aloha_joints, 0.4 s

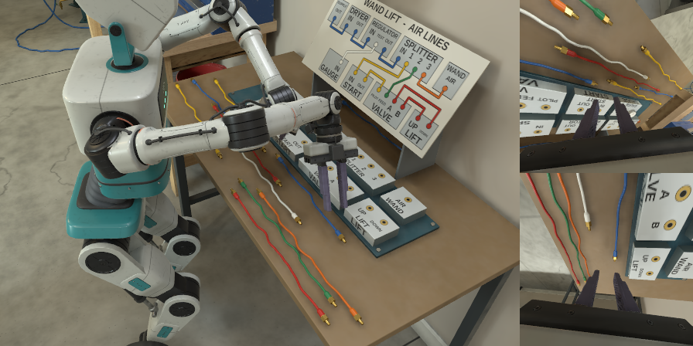R joints 109 14 -122 71 -86 93 -53, 571 -235 915, 8 -52 -85, 97 22 -5, 34. L joints 118 -9 -127 78 -64 94 -51, 453 86 914, 2 58 -82, -86 43 28, 35. Torso joints 303. Base. Camera 298 -1067 1783, 7 74 -67, 100 -9 0
[2.051, -0.151, -2.212, 1.359, -1.121, 1.636, -0.897, 0.27, 1.908, 0.244, -2.136, 1.237, -1.507, 1.620, -0.930, 0.27, 0.303, 0.000, 0.000, 0.000]

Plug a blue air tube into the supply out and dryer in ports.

[1.955, -0.165, -2.200, 1.271, -1.183, 1.657, -0.615, 0.00, 1.830, 0.172, -2.163, 1.083, -1.512, 1.626, -0.873, 0.27, 0.305, 0.000, 0.000, 0.000]
